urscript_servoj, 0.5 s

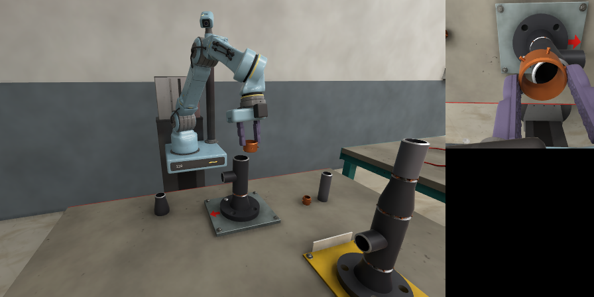R joints -19 35 -11 75 -11 67 -21, 668 136 249, 22 4 -98, 19 -98 0, 39. Torso joints 440. Base. Camera 1163 -113 406, -91 28 -32, 29 96 0
servoj([-0.3328, 0.6148, -0.1854, 1.3134, -0.1990, 1.1744, -0.3709])
rq_move(118)
set_torso([0.440])
set_base([0.000, 0.000, 0.0000])

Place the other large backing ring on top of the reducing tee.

servoj([-0.3403, 0.5607, -0.2135, 1.4665, -0.1429, 1.0603, -0.3700])
rq_move(151)
set_base([0.000, 0.000, -0.0002])
